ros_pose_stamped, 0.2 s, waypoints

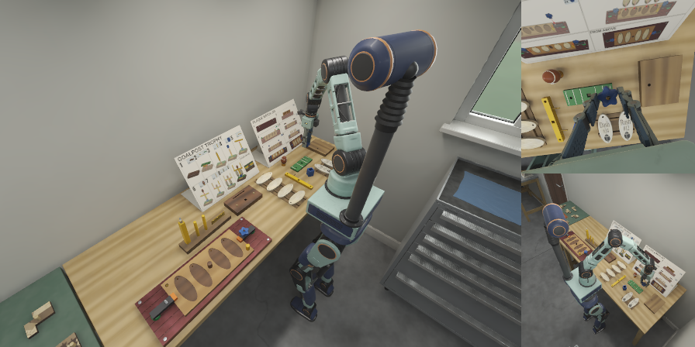R 410 -307 122, 2 -1 -100, 11 -99 1, 43. Base. Camera -223 813 942, 51 -56 -65, -74 -67 0
pose: {position: {x: 0.4102, y: -0.3073, z: 0.1218}, orientation: {x: 0.998, y: 0.057, z: 0.007, w: 0.006}}
gripper: {position: 0.0427}
base: {forward: 0.0000, left: 0.0000, turn_left: 0.000}

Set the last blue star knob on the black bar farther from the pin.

pose: {position: {x: 0.4017, y: -0.2427, z: 0.1218}, orientation: {x: 0.982, y: 0.187, z: 0.005, w: 0.002}}
gripper: {position: 0.0332}
base: {forward: 0.0000, left: 0.0002, turn_left: 0.000}
